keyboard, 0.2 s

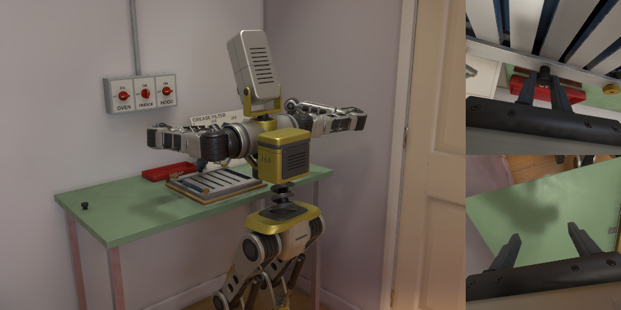R 261 524 1954, 0 100 0, -78 0 -62, 80. L -164 581 1897, -36 85 39, -73 0 -68, 24. Base. Camera 652, -1 27 96, 100 3 0

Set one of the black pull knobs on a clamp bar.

L> z11
